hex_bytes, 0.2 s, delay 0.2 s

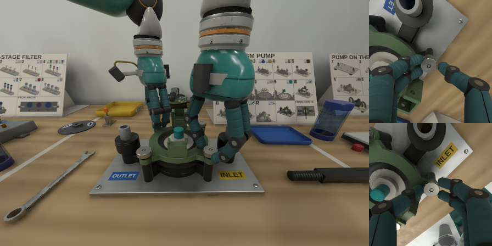R 46 130 180, -1 100 1, 71 1 -71, 22, tips 0 -20 145, 12 19 147, -12 19 147. L -74 131 299, 1 100 0, -51 1 86, 23, tips 0 20 145, 12 -20 146, -12 -20 147. Base. Head 0 25. Camera 216, 0 42 91, 100 0 0

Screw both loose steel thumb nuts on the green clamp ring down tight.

8008008007FE7FC7D3FC580085F7CE8007C67E58007C77DA8047FB8028018027D1FBB8007C07E080082E7E880082C7F2800800800800800
